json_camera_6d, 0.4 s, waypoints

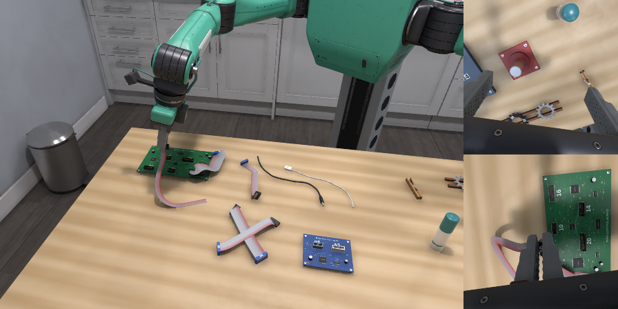R -170 -31 828, -24 75 62, 10 -62 78, 5. L 516 26 641, 1 79 61, -71 -43 56, 110. Camera 603, -1 -79 -61
{"right": {"position": [-0.170, -0.031, 0.828], "rotation": [-0.965, -0.251, -0.072, 0.103, -0.617, 0.780], "gripper": 0.005}, "left": {"position": [0.516, 0.026, 0.641], "rotation": [-0.704, 0.439, -0.559, -0.710, -0.429, 0.558], "gripper": 0.110}}

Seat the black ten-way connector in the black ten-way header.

{"right": {"position": [-0.173, 0.017, 0.870], "rotation": [-0.950, -0.312, -0.015, 0.186, -0.605, 0.774], "gripper": 0.000}, "left": {"position": [0.516, 0.026, 0.641], "rotation": [-0.704, 0.440, -0.558, -0.711, -0.429, 0.558], "gripper": 0.110}}
